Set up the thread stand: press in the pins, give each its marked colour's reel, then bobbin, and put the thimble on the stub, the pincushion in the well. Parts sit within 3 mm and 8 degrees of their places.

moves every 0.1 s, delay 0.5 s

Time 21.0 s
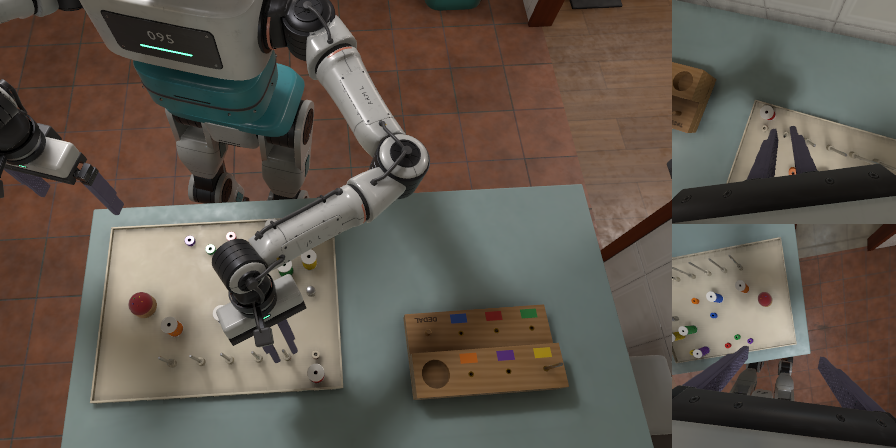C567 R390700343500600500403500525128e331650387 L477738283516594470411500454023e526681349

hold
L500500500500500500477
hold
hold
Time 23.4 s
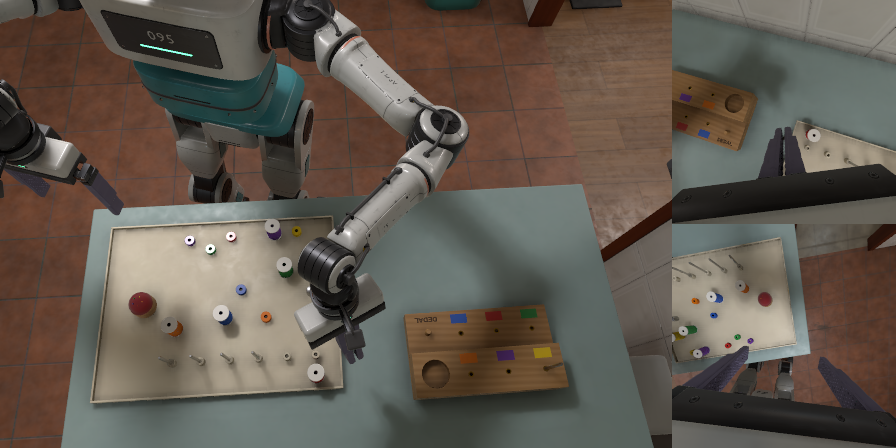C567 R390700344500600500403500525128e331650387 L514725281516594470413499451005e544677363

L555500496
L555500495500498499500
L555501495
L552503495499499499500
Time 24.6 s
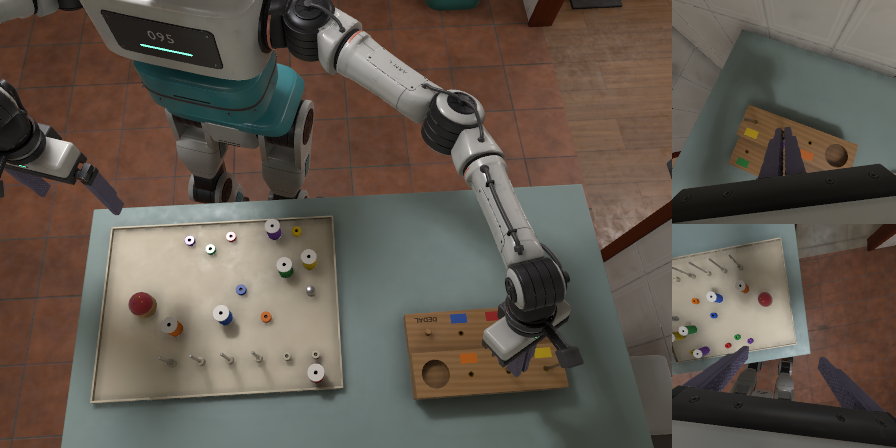C567 R390700343500600500403500525128e331650387 L580728276518594471416500446005e547677366

L499505501
L499507500
L500506500
L500506500
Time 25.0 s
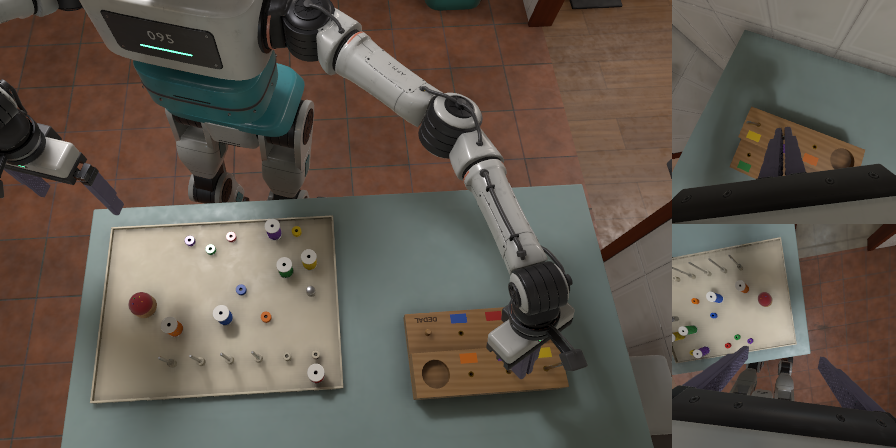C567 R390700344500600500403500525128e331650387 L581729275519594471416500445005e547677366

L500505500
L500504500
hold
hold
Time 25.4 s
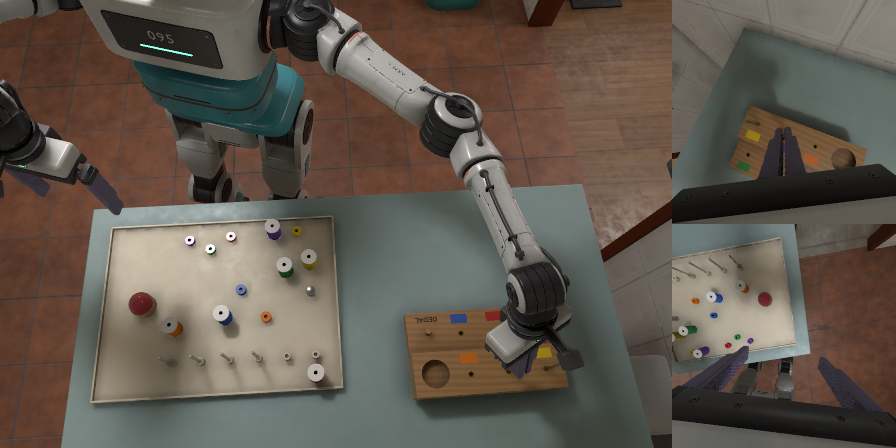C567 R390700344500600500403500525128e331650387 L581731276519594471416500445005e547678367

L500505500
L500509500
L500511500
L500512500500501501500
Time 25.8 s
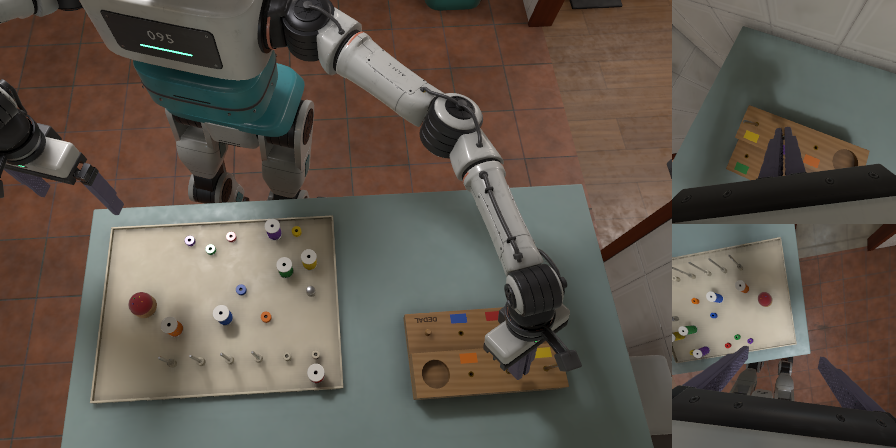C567 R390700344500600500403500525128e331650387 L581733275519594471416500445005e547678367

L500515500e502500503
L500515500e501499502
L500515500e499502500
Le498504499
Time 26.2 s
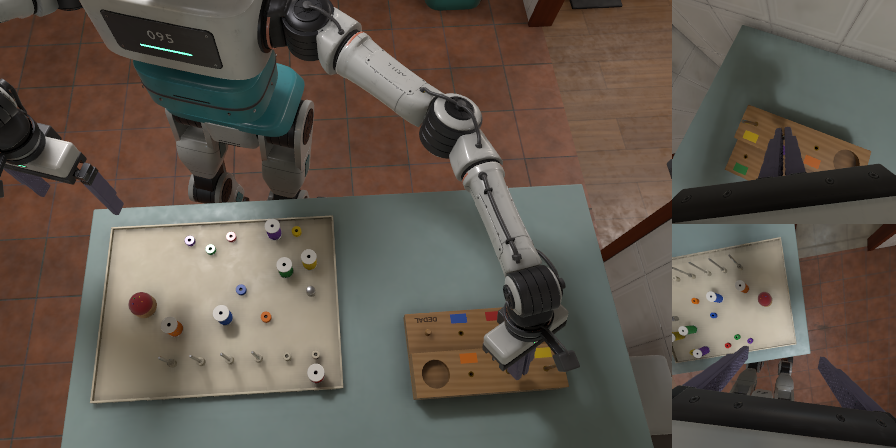C567 R390700344500600500403500525128e331650387 L581734275519594471416500445005e547679367

L500510500
L500505500
L500501500
L500498500
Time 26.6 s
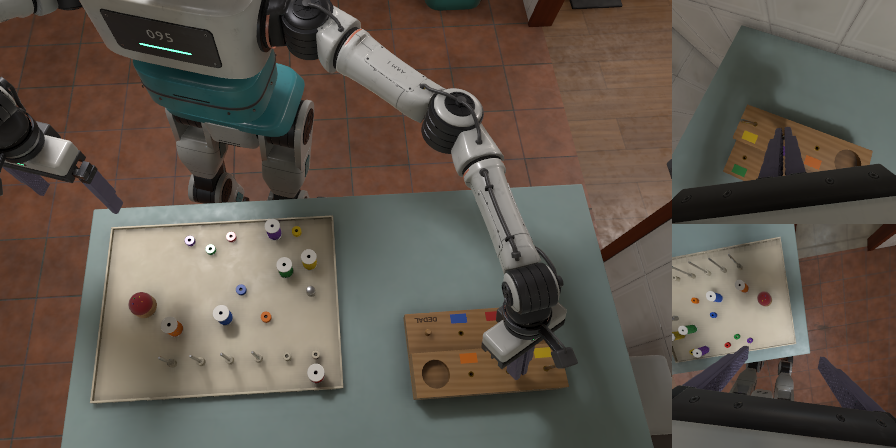C567 R389700344500600500403500525128e331650387 L581735275519593469416499446005e548678368

L500497500
hold
hold
L500499501
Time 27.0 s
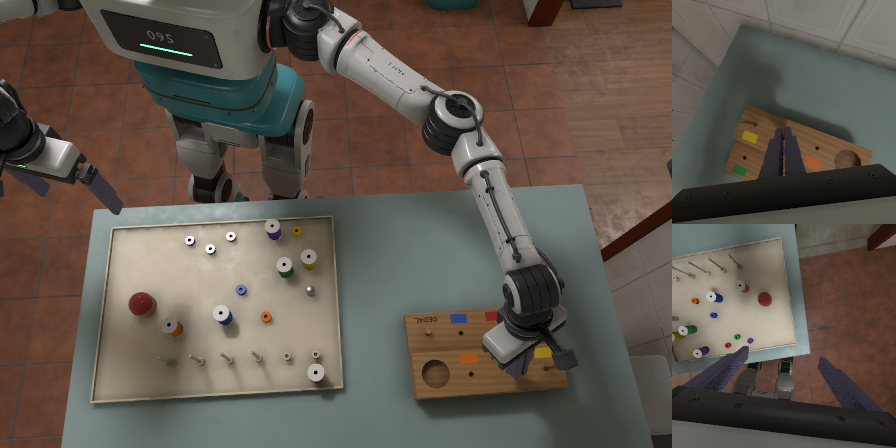C567 R390700343500600500403500525128e331650387 L581735275518594471416500446005e548678367

hold
hold
hold
L500500500
hold
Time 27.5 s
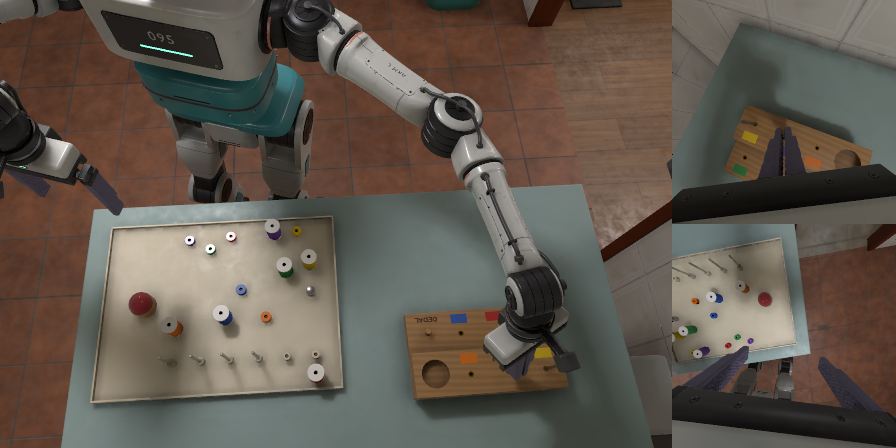C567 R390700343500600500403500525128e331650387 L581735275518594471416499446005e548678367

hold
hold
L500500500500500500515
hold
hold
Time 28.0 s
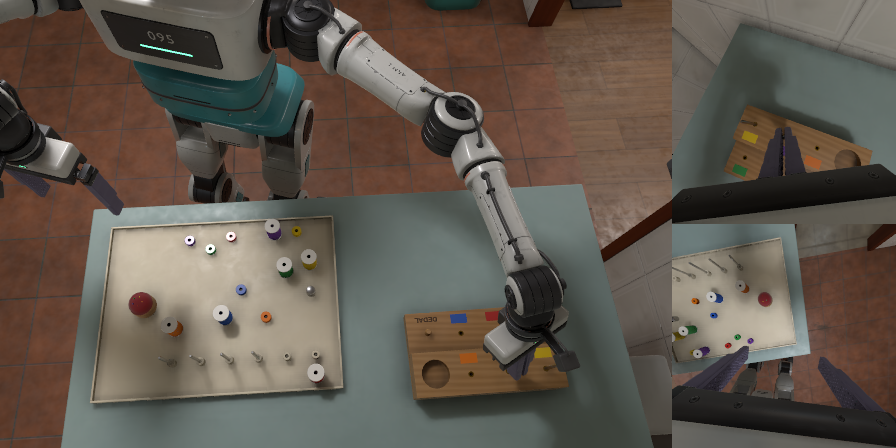C567 R390700343500600500403500525128e331650387 L581735275518594471416499446005e548678367

hold
hold
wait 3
L500487501
L499475501500500499503
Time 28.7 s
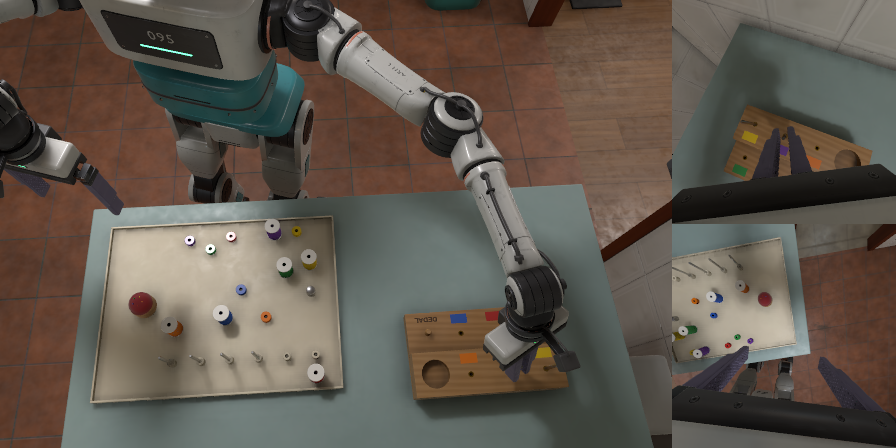C567 R390700344500600500403500525128e331650387 L581735275518594471416499446020e548678367

L498471500
L495474500
L481481501
L465489502501501501500
L454495503501502501500
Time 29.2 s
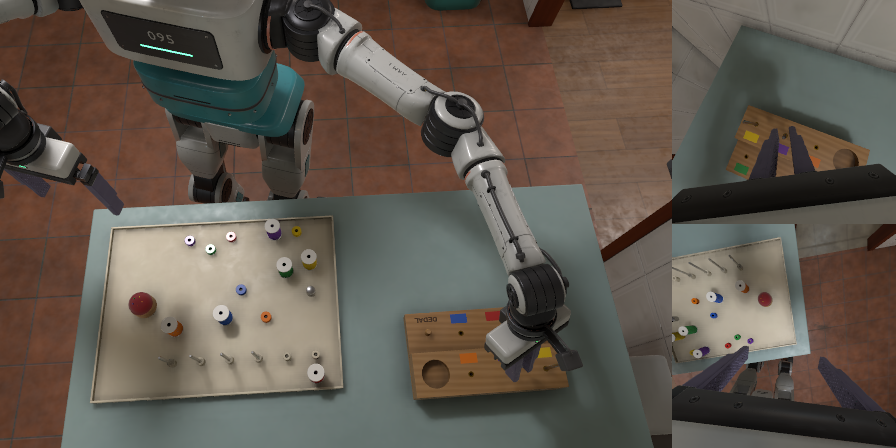C567 R390700343500600500403500525128e331650387 L581730275518594471416500446020e548676367

L448499503501503501500
L446502503502503501500
L446503504502503501500e497499497
L445503504502503501500
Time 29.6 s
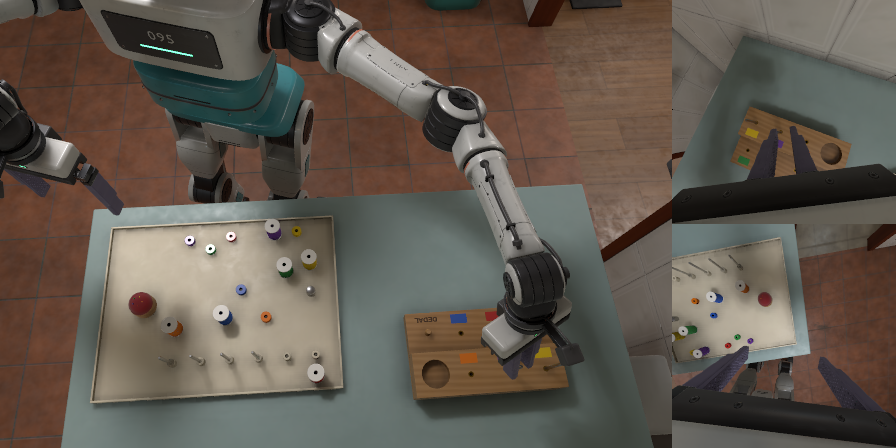C567 R390700344500600500403500525128e331650387 L572721276518594471415500447023e548674368

L445503504
L445504503501502501500
L446504503501503501500
L445504503502503501500
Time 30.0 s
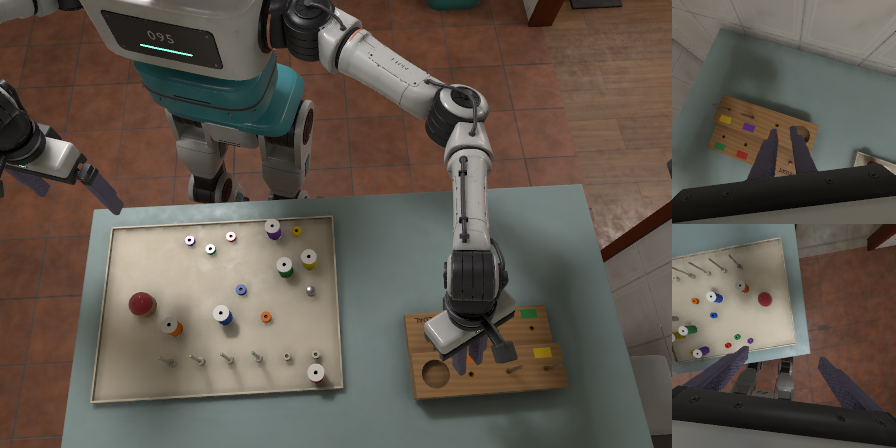C567 R390700343500600500403500525128e331650387 L546722278516595472413501451023e549675369

Re500501500 L446503503502503501500e483498484
L446503503501503501500
L446503504501503501500
L445504504502502501500
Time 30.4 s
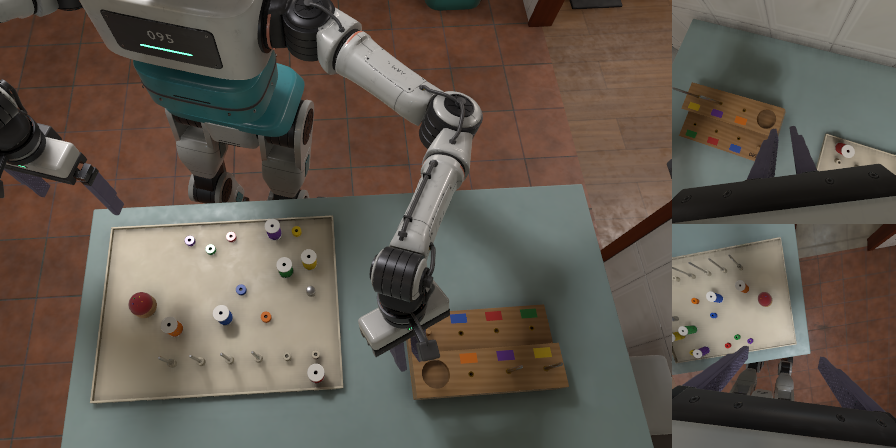C567 R390700343500600500403500525128e331650387 L525723279515595472412501453023e545676364

L445504503501502501500
L446504503501503501500
L447505503501503501500
L449507503501502501500e470500484
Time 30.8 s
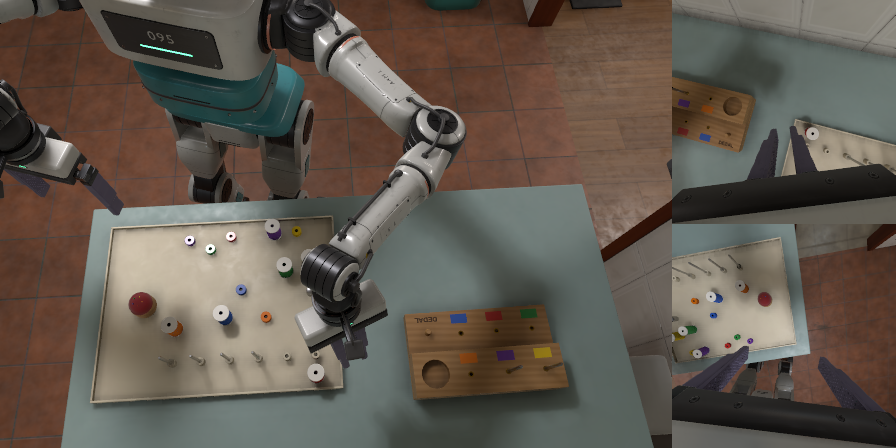C567 R390700344500600500403500525128e331650387 L502724281513596474410501457023e537676357

L454509503501502501500e472500487
L468510502501502501500
L483511501
L494507500
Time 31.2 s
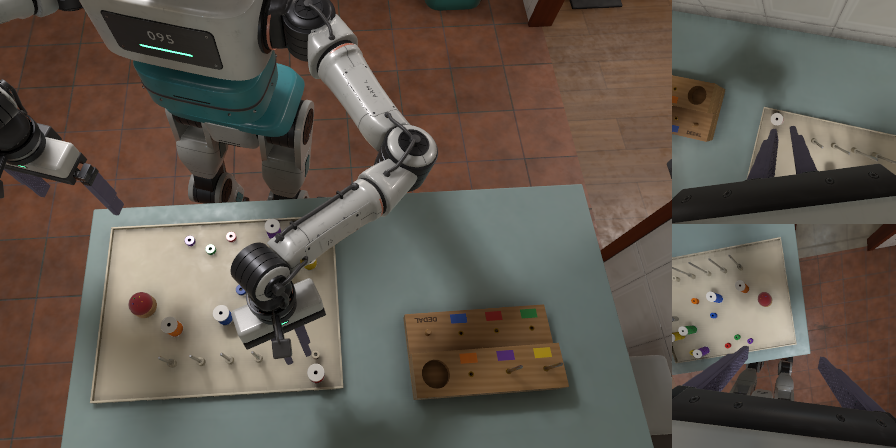C567 R390700344500600500403500525128e331650387 L478726282511596475408501460023e524677348

hold
L500500500
hold
L501502500
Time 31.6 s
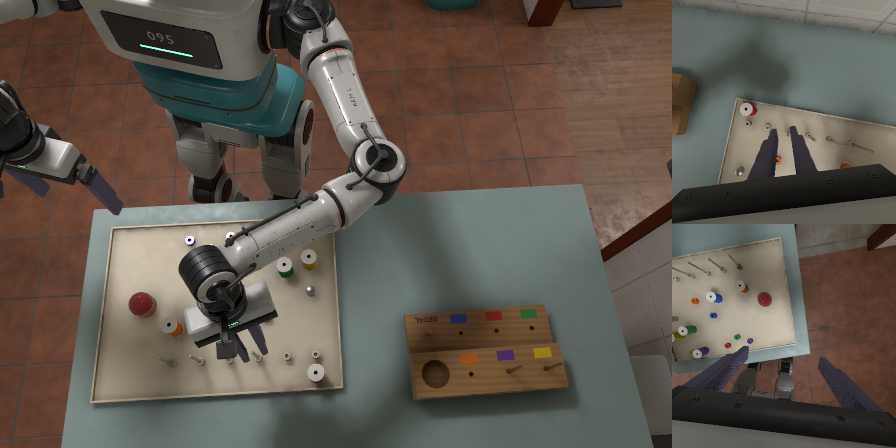C567 R390700344500600500403500525128e331650387 L463730283510597476407501462023e515678344

L501509500
L500516500
L500521500
L500524500
L500522500
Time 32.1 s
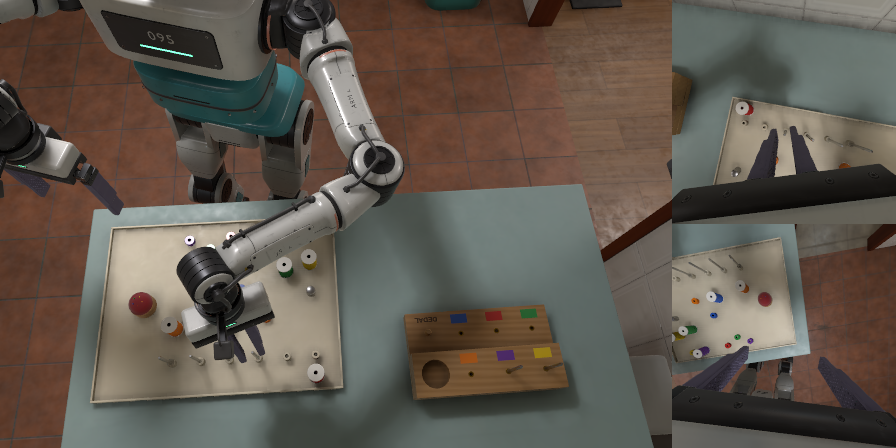C567 R390700344500600500403500525128e331650387 L463731283510597476407500463023e515678344

L500517500
L500509500
hold
L500500500
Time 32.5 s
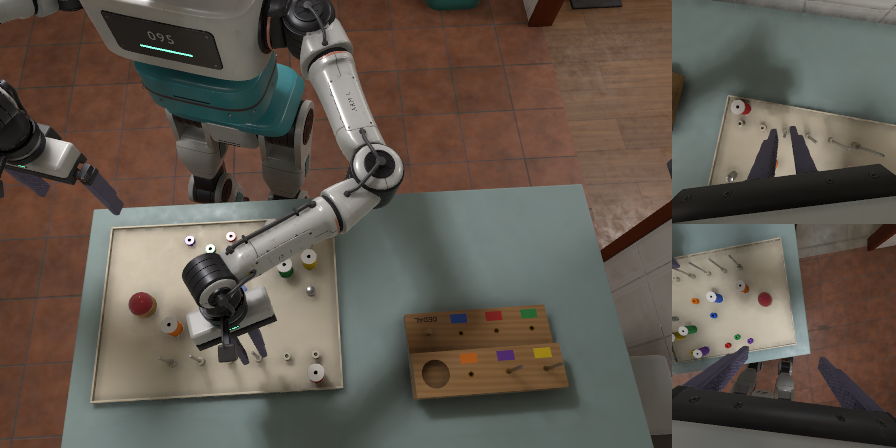C567 R390700344500600500403500525128e331650387 L463740283510597476407500463023e515682345

L500500500500500501478
hold
hold
hold
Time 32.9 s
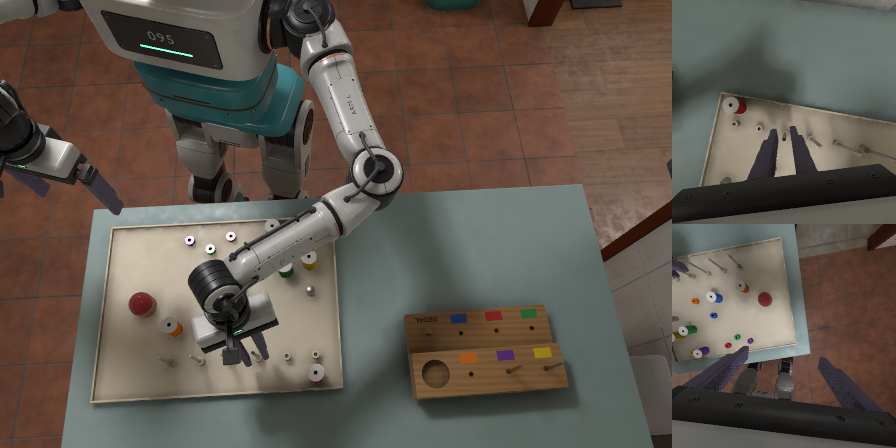C567 R390700343500600500403500525128e331650387 L463745283510597476407500463023e516684345

hold
hold
hold
hold
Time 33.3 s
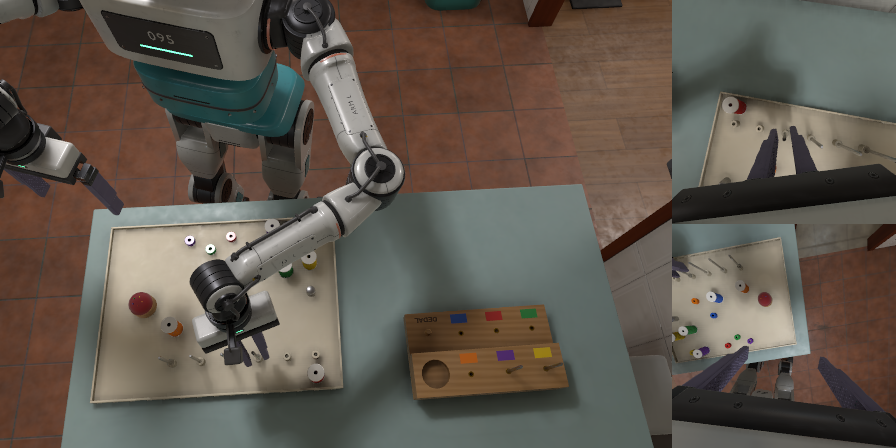C567 R390700344500600500403500525128e331650387 L463745283509597476407499463019e516684345

L500489500
L502479500
L512474499
L525475498
L538479496500499500500
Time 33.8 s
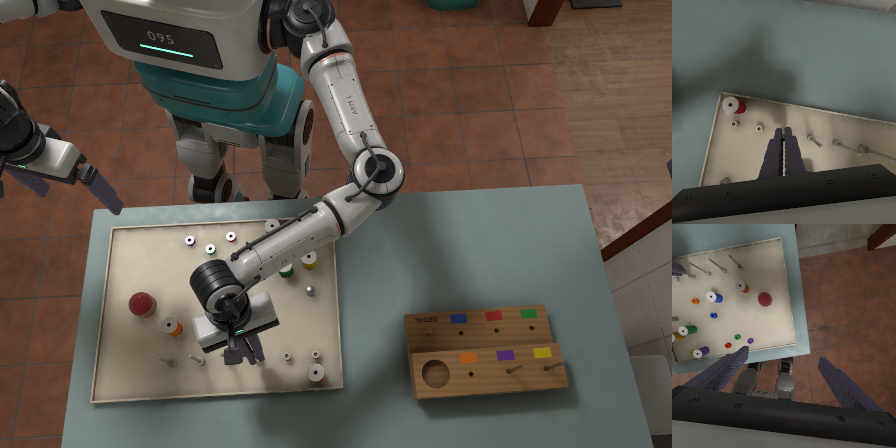C567 R390700344500600500403500525128e331650387 L463745283509597476407499463005e516684345

L548485496e529491514
L552490496500498499500e529493516
L553493496e527495516
L554496495500498499500
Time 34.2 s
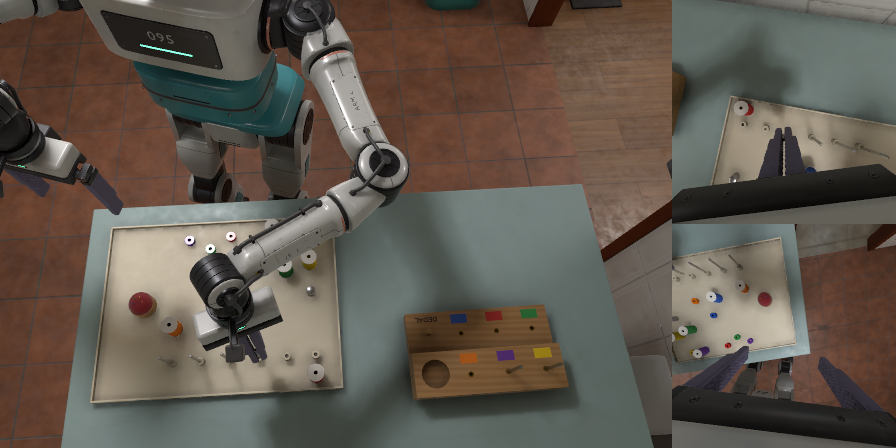C567 R390700344500600500403500525128e331650387 L468735282509597476407499463005e519680346

L554497495
L553497495500498500500
L553497496
L553496496500499500500
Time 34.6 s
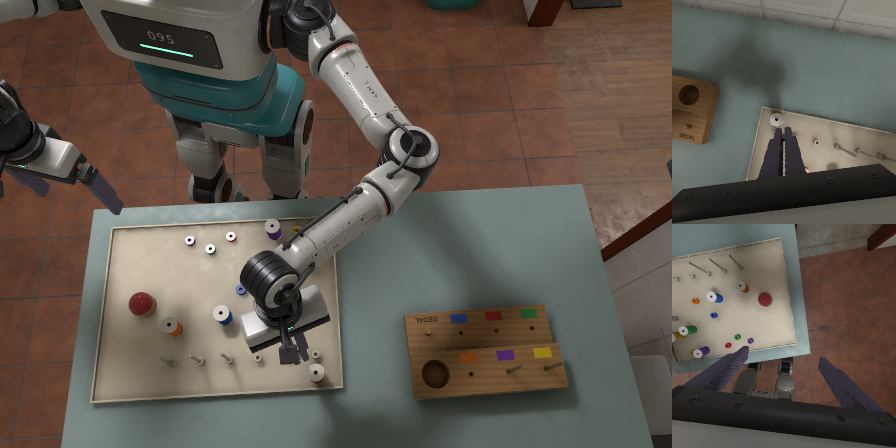C567 R390700344500600500403500525128e331650387 L490729281510597476408500461005e532677353

L553496495500498499500
L553497495500498499500
L553497495
L553497495499499500500e505496506
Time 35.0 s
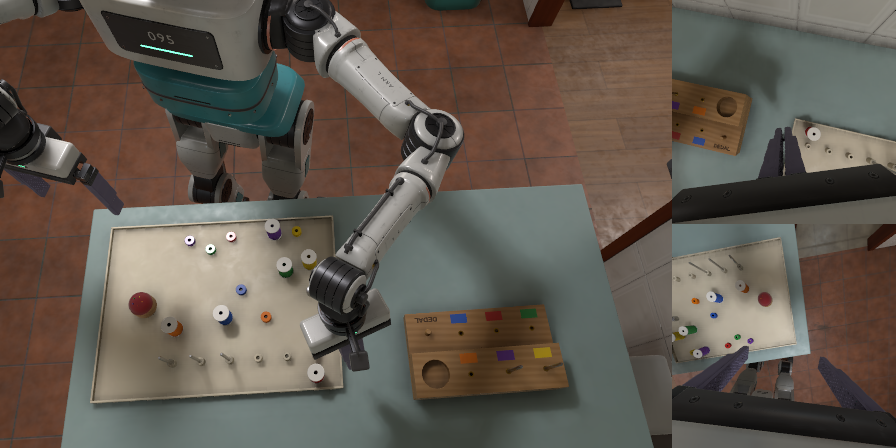C567 R390700344500600500403500525128e331651387 L514728279511597476409500458005e541677360

L553498496499498499500e502494504
L550501496500498499500
L544504496500498499500
L530507496
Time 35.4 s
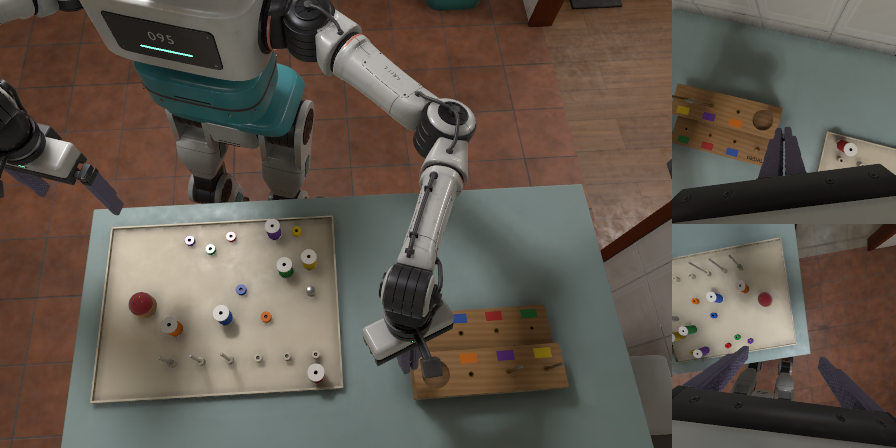C567 R390700343500600500403500525128e331651387 L537727277511597477410500457005e545677364

L516508498
L506506499
hold
hold
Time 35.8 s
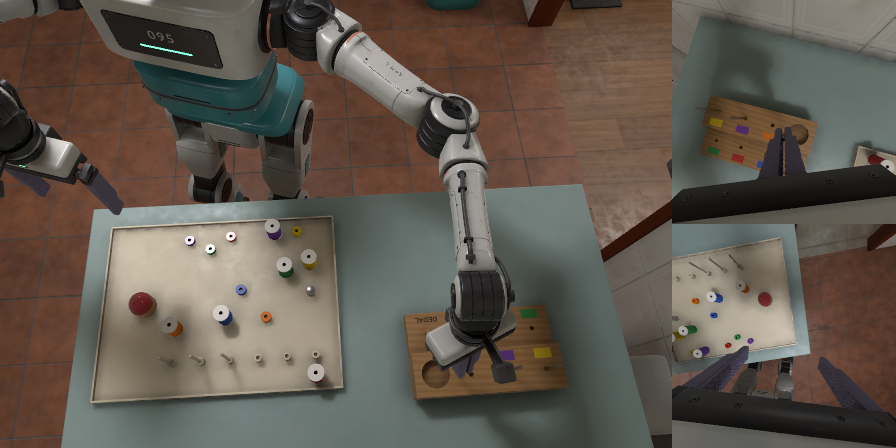C567 R390700343500600500403500525128e331650387 L561728275512597477411500454005e545675364

hold
L499503501500500501500
L499505501
L499506501
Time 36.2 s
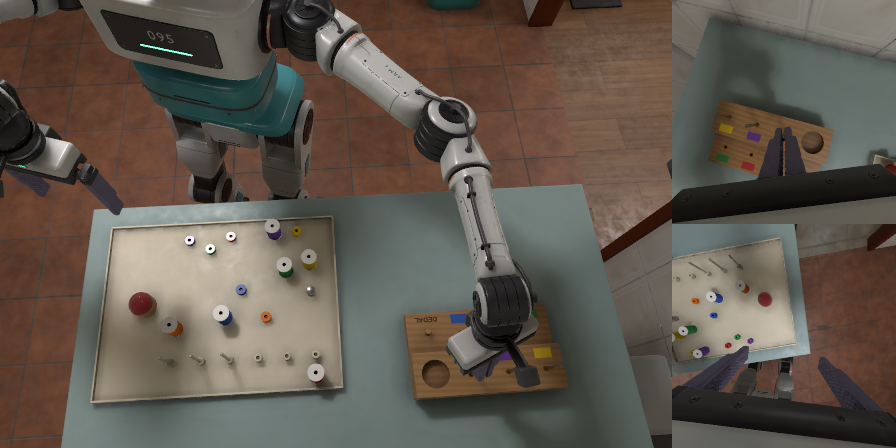C567 R390700343500600500403500525128e331650387 L563730274513597477411501454005e544676363

L499506500
L500506500
L500506500
L500504500
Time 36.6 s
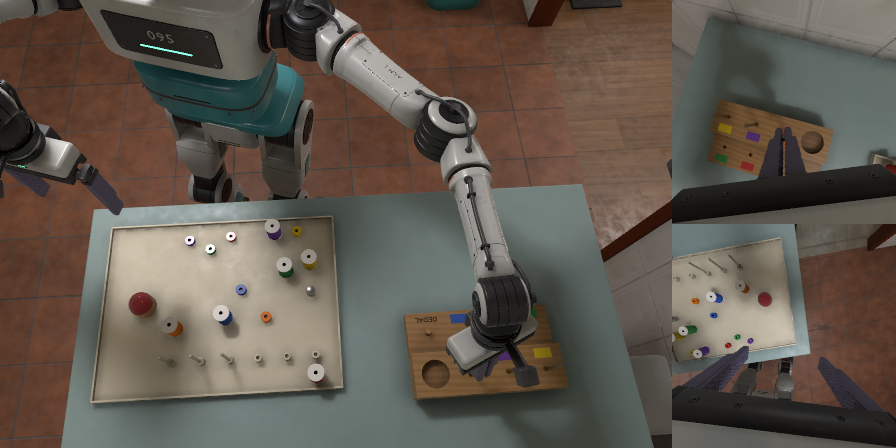C567 R390700344500600500403500525128e331650387 L563731274512597477411500454005e545676364

hold
hold
L500505501
L500508501
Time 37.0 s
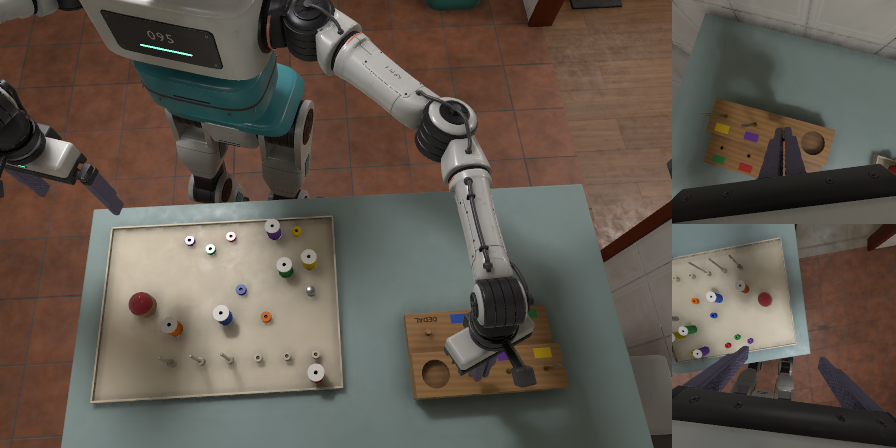C567 R390700344500600500403500525128e331650387 L563733274512596477411500454005e545677364

L500510500
L500512500
L500514500
L500514501
L500515500
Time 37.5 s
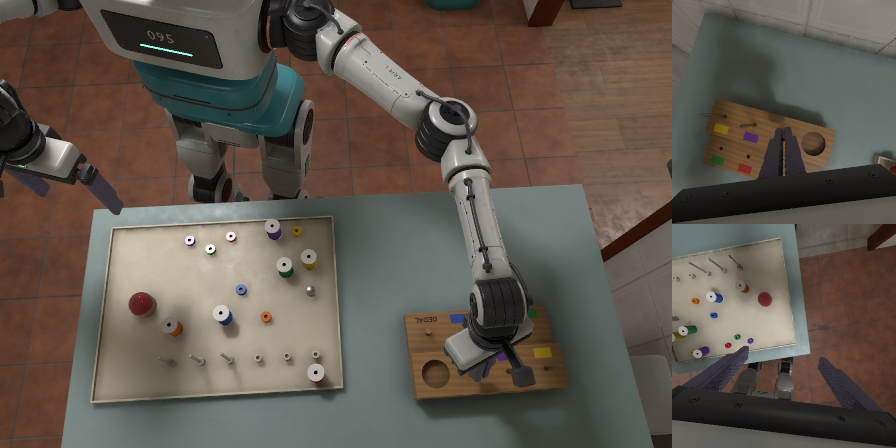C567 R390700344500600500403500525128e331650387 L563734274512596476411500454005e545678364

L500515500
L500510500
L500505500
L500501500
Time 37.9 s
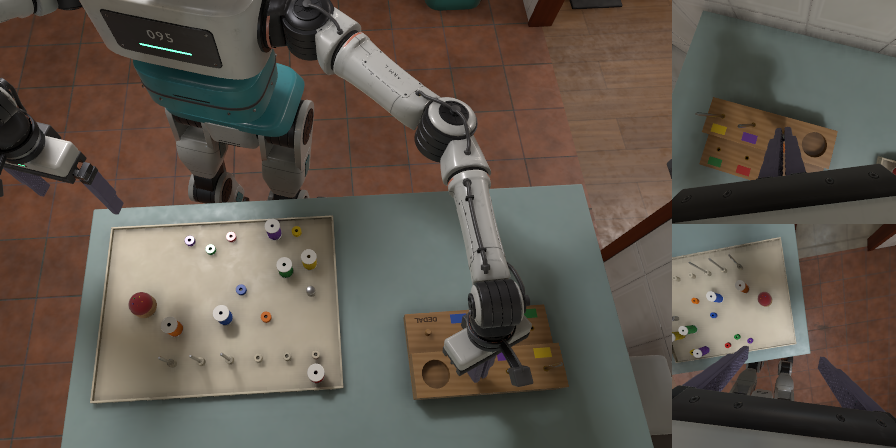C567 R389700344500600500403500525128e331650387 L563736274512596476411500454005e545679365

L500498501
L500497501
hold
hold
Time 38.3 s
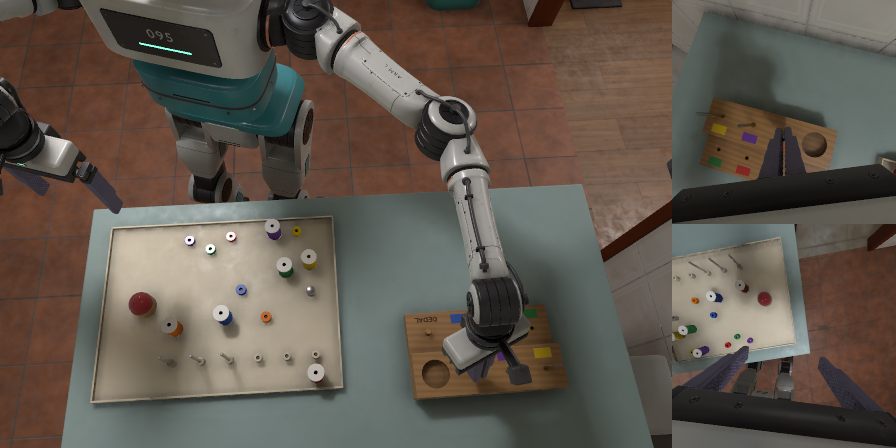C567 R390700344500600500403500525128e331650387 L563736274512596476411500454005e545679364

L500499501
hold
hold
hold
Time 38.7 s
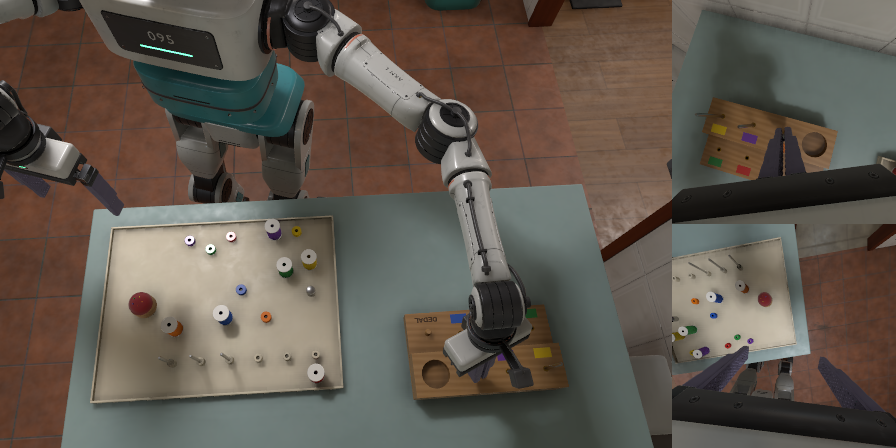C567 R390700343500600500403500525128e331650387 L563736274512597477411500454005e545679364

L500500500500500500500
hold
hold
hold
L500500500500500500515
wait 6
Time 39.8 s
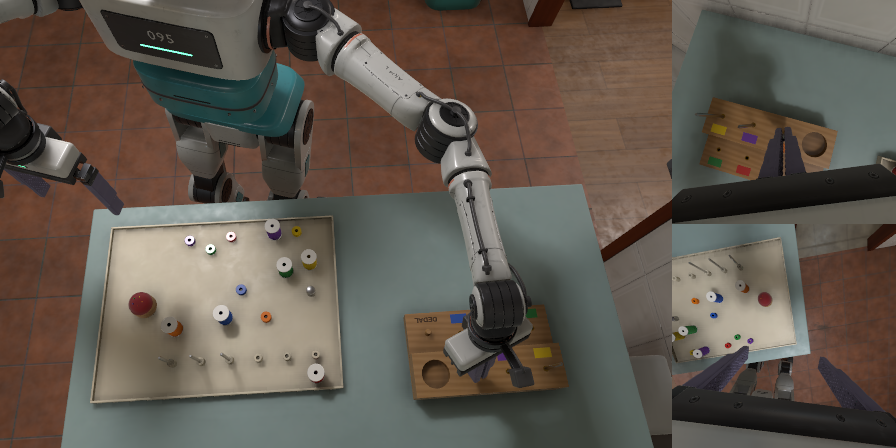C567 R390700344500600500403500525128e331650387 L563736274512597477411499454005e545679364

hold
L499488501501500500500
L499476501501500500503
L499471500
L496473500
L483480501
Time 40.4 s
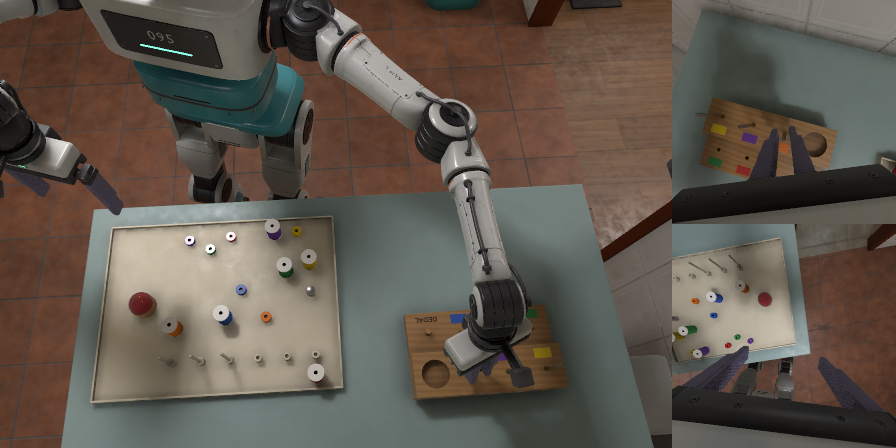C567 R390700344500600500403500525128e331650387 L563736274512597477411499454020e545679364

L468488502
L457495503
L450499504
L447501504
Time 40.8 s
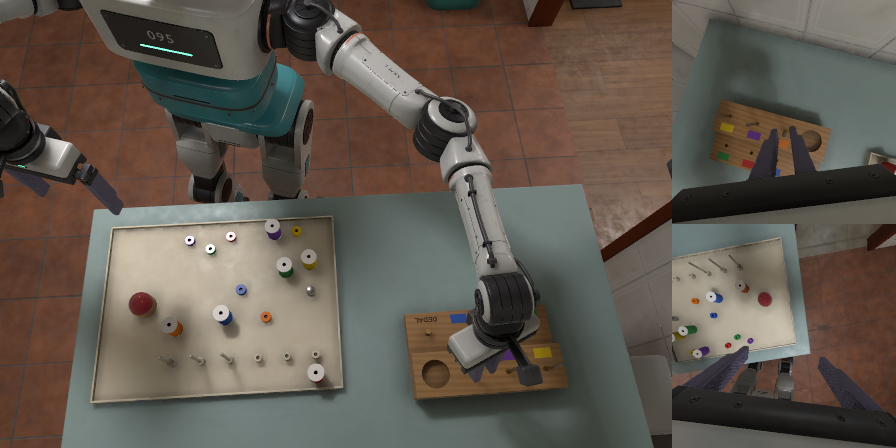C567 R390700344500600500403500525128e331650387 L561723275511597477411500454023e544675363

L447502503e494500496
L447503503
L446503504
L447504504500499500500
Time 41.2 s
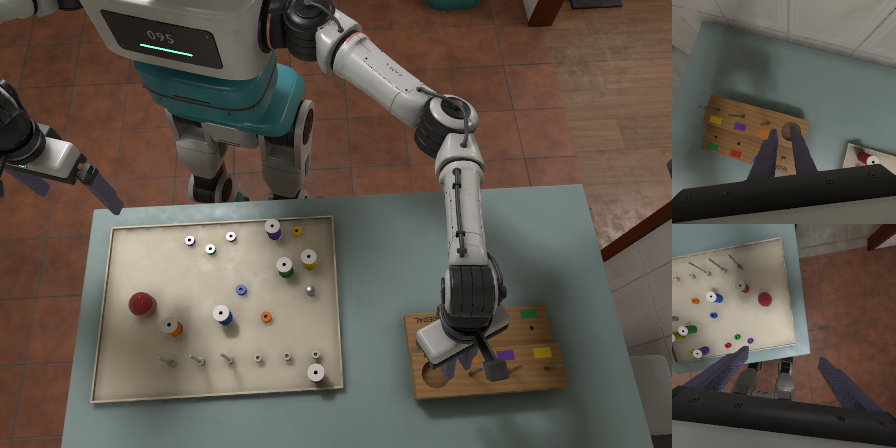C567 R390700344500600500403500525128e331650387 L545721276512597477411500454023e544675363

L447503503
L447503503
L447503503e479499484
L447504504e477498484
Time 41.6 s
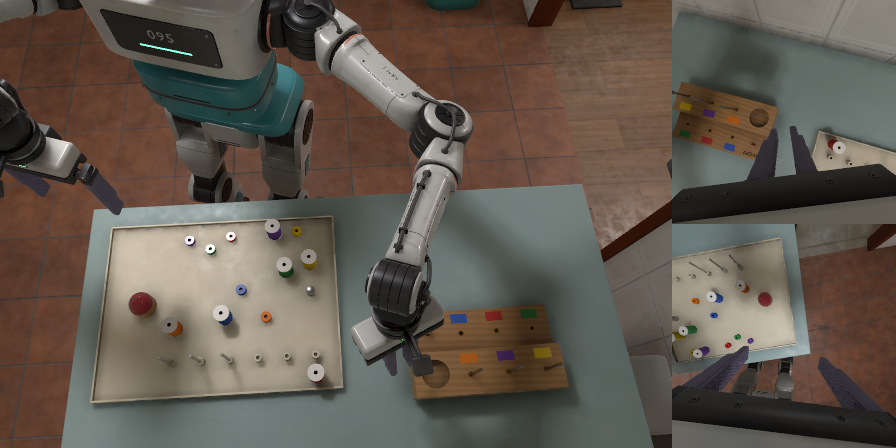C567 R390700344500600500403500525128e331650387 L521722277512597477411500454023e541676360

L447503504
L447503504
L447503503
L448504503
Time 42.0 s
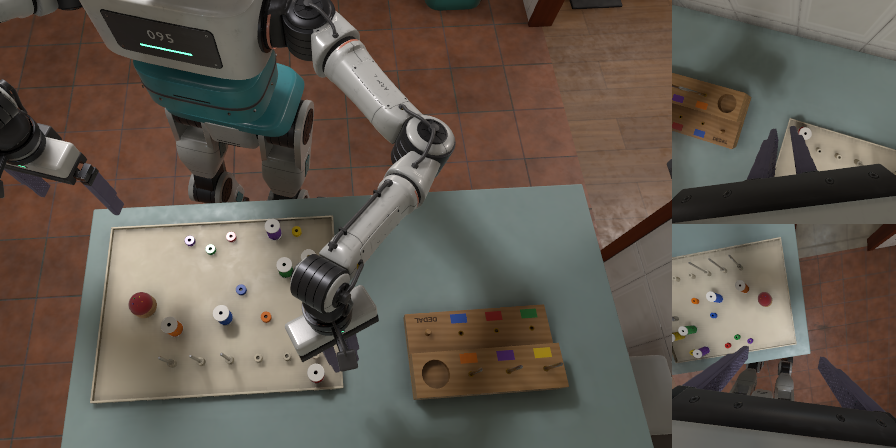C567 R390700344500600500403500525128e331650387 L498724279513596477412500453023e532677353

L448506503
L450507503
L455509503
L470510502
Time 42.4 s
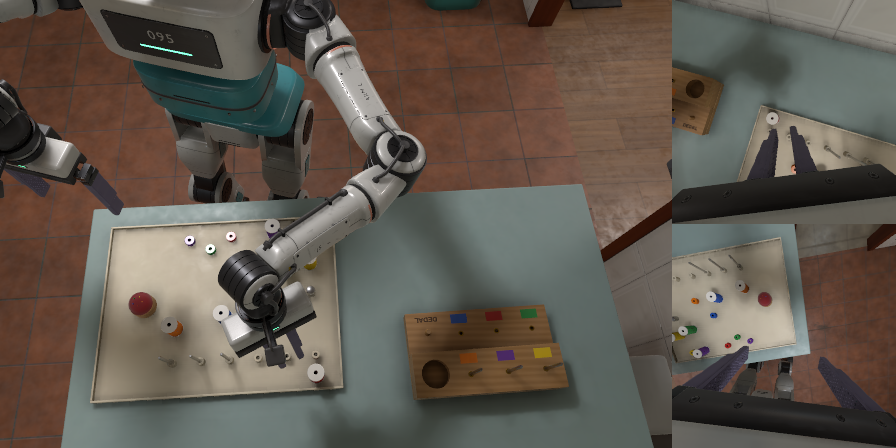C567 R390700344500600500403500525128e331650387 L474725280513596477412500453023e519677346

L485511501
L495507500
Le501497500
L500500500
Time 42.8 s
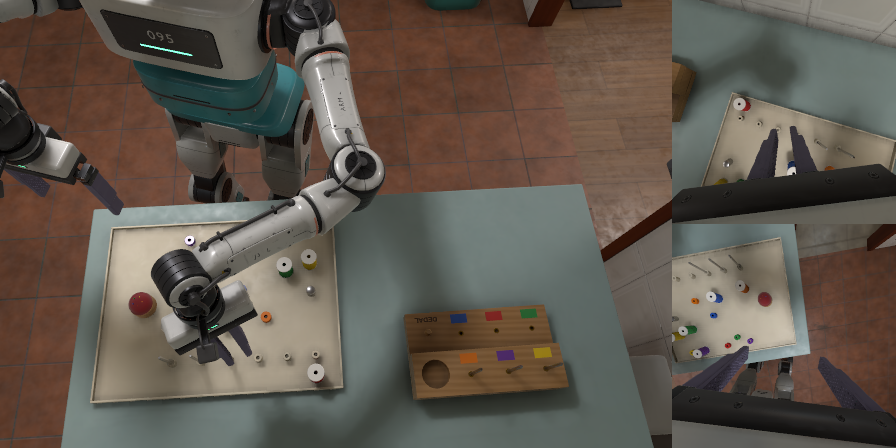C567 R390700343500600500403500525128e331650387 L453728282513597477412501453023e503678341

hold
L500501500500499500500
L500508500
L500517500
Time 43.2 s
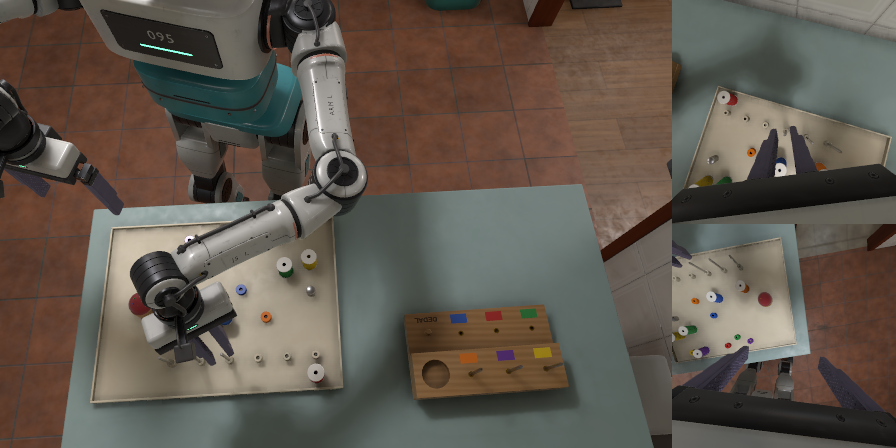C567 R390700343500600500403500525128e331650387 L449731282513597477412500453023e501679341

L500522500500500501500
L500523500
L500520500
L500517500
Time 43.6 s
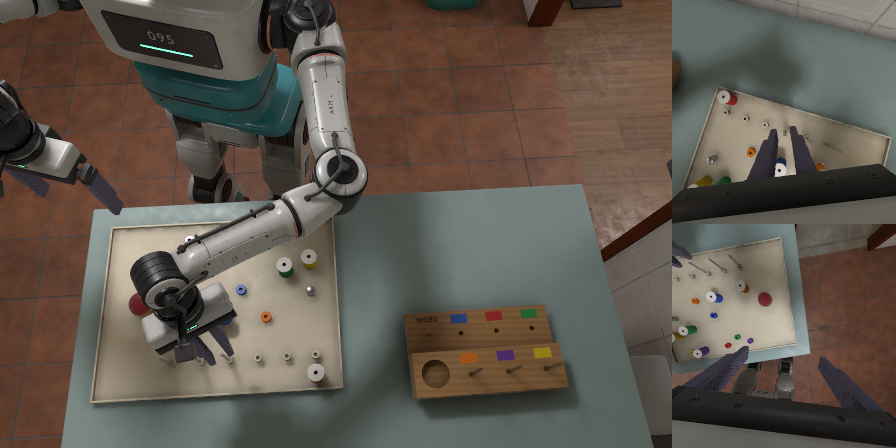C567 R390700344500600500403500525128e331650387 L449734282513597477412500452023e501679341

L500510500
hold
hold
L500500500500500500477
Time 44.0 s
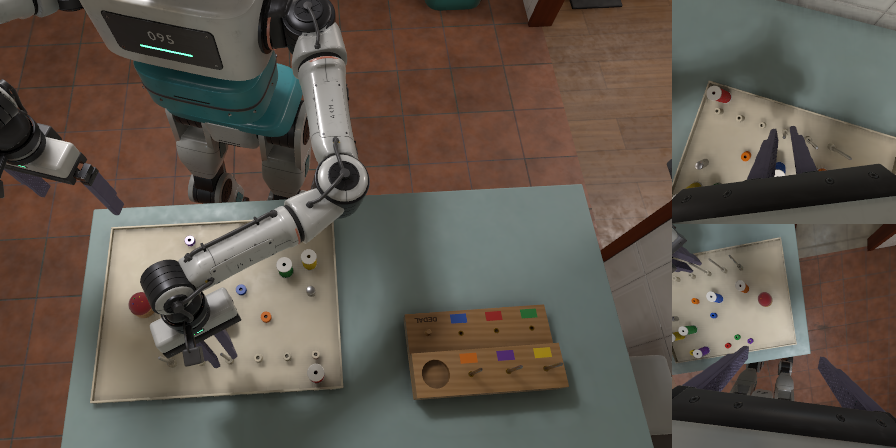C567 R390700343500600500403500525128e331650387 L449742282512597477412500452023e501684341

hold
hold
hold
hold
hold
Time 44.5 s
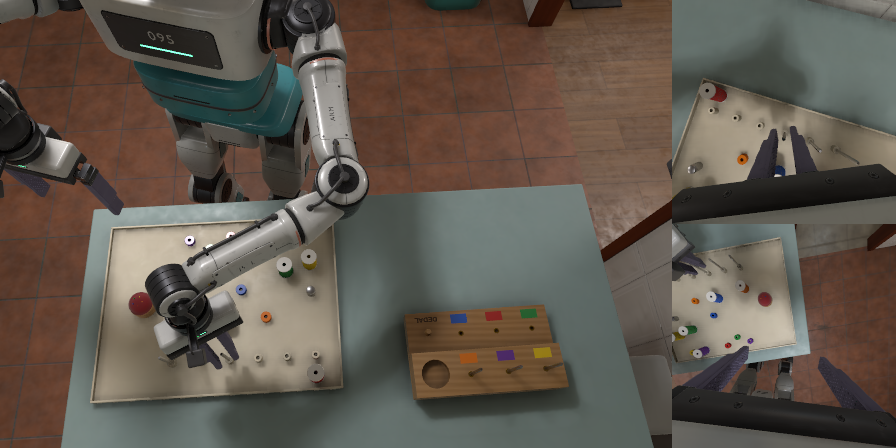C567 R390700344500600500403500525128e331650387 L449745282512597477412500452023e502685341

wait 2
L500489500
L502479500
L512475502
L525476503500499500500
L539481503500498500500
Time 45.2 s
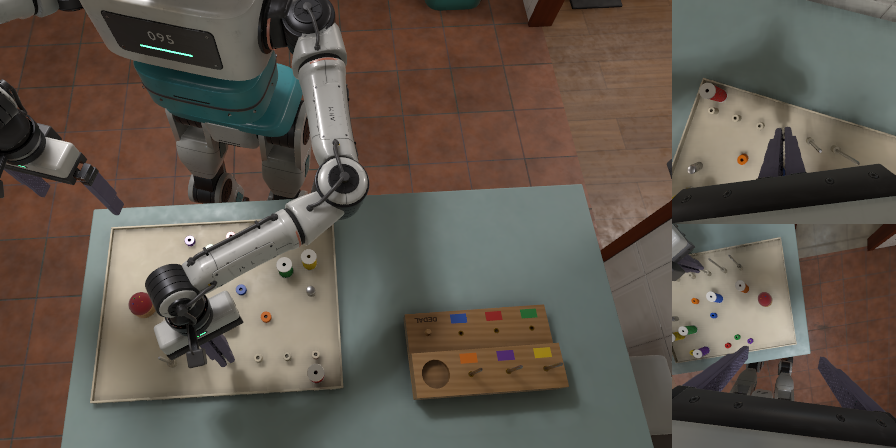C567 R390700344500600500403500525128e331650387 L449745282512597477412500452005e502685341

L548488505501497500500
L553493506501497500500
L554497505500498499500e539498517
L554499505500498499500e539496520
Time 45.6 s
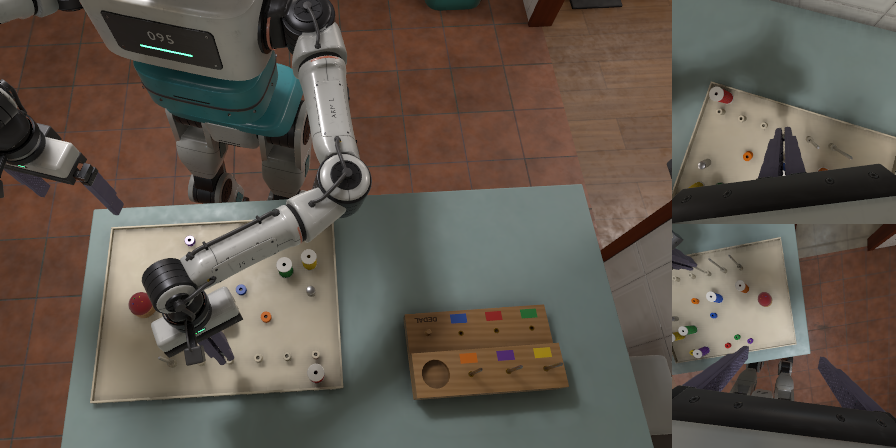C567 R390700344500600500403500525128e331650387 L454735283512597477412499452005e506681342

L553500505501497500500
L553500506501497500500
L553499506500498500500
L554500506500498499500
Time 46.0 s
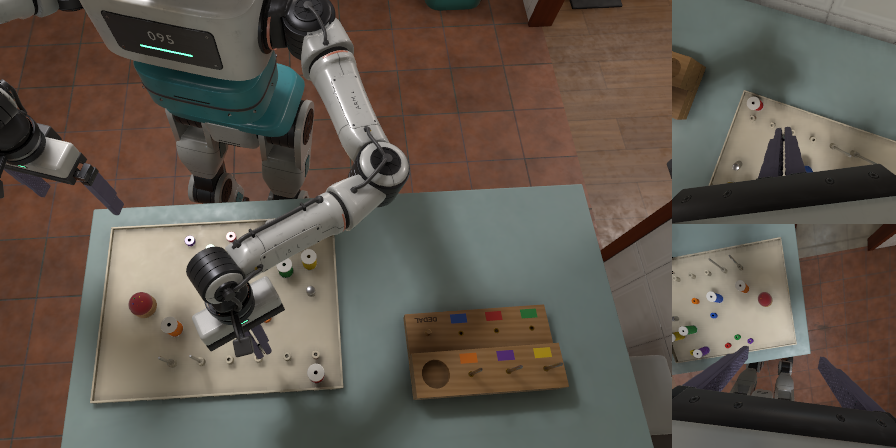C567 R390700343500600500403500525128e331650387 L474731285513597477414499449005e524680348

L553500505500497499500
L553500505500497499500
L554500505500497500500
L554500505500497500500
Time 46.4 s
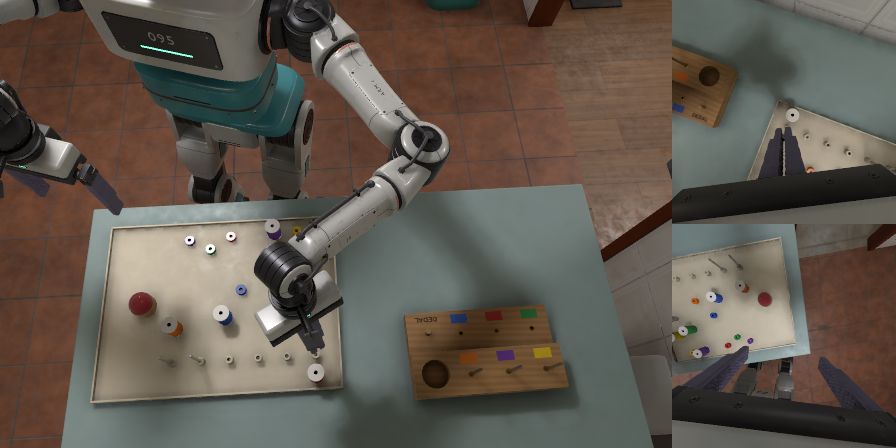C567 R390700343500600500403500525128e331651387 L497731287514597478416500446005e539680358

L553500505e516496522
L553500505500498499500e514494520
L553500506500497499500
L553500506500497500500
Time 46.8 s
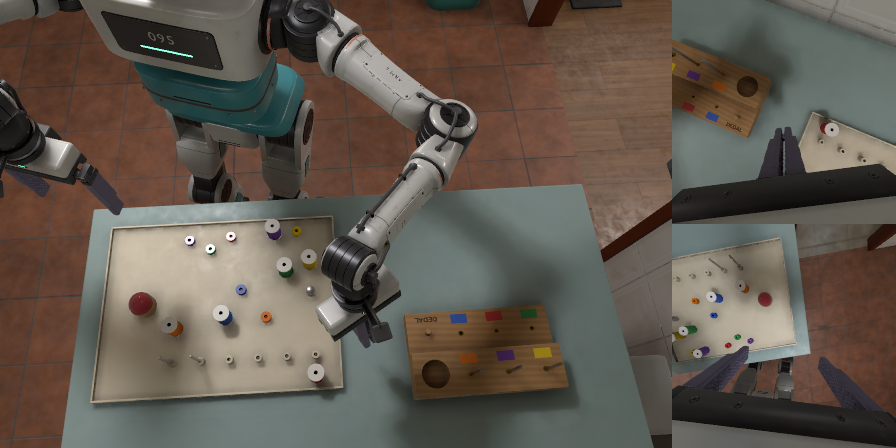C567 R390700343500600500403500525128e331651387 L523731290515597479418500442005e549679369

L554500505500497500500
L554500505
L553500505500498499500
L553501505500497499500
